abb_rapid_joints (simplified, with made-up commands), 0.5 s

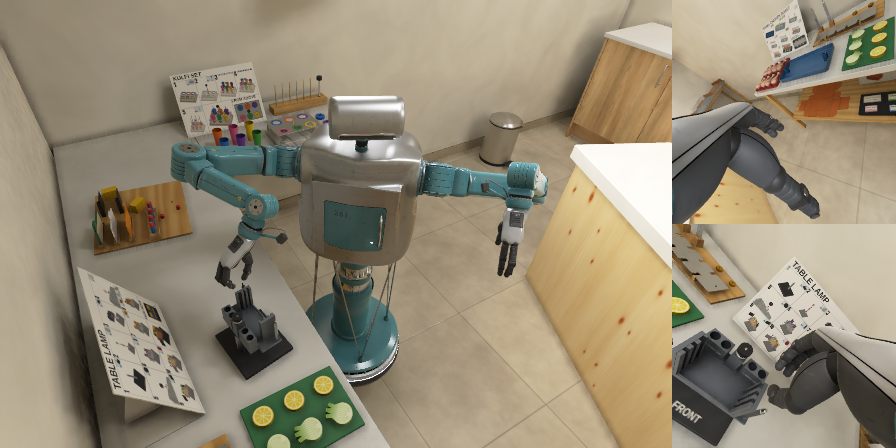R joints 124 54 -108 127 70 -97 110, 464 -272 223, 0 0 -100, 76 -65 0, 23, tips 16 31 122, 23 69 124, 6 70 124. L joints 133 109 -81 136 95 -94 27, 309 420 302, 0 0 -100, -100 0 0, 96, tips 15 12 123, 21 -106 124, 4 -106 125. Torso joints 284. Base. Camera 1208 108 1129, -74 -12 -66, -18 98 3
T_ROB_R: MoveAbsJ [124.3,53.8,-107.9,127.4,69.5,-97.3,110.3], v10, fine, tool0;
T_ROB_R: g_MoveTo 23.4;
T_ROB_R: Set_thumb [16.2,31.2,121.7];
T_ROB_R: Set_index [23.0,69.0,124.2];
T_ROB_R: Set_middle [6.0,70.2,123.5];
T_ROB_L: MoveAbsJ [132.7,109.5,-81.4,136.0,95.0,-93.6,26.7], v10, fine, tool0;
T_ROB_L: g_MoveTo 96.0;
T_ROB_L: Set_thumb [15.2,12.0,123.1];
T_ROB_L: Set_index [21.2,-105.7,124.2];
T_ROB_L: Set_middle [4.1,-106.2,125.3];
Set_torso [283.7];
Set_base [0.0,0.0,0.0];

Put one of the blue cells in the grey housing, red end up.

T_ROB_R: MoveAbsJ [124.3,53.9,-108.0,127.4,69.5,-97.2,110.3], v100, fine, tool0;
T_ROB_R: g_MoveTo 39.4;
T_ROB_R: Set_thumb [15.5,19.5,124.1];
T_ROB_R: Set_index [23.9,74.3,125.8];
T_ROB_R: Set_middle [6.0,73.9,125.0];
T_ROB_L: MoveAbsJ [132.8,109.4,-81.4,136.0,95.0,-93.7,26.8], v100, fine, tool0;
Set_base [0.0,0.0,-4.5];
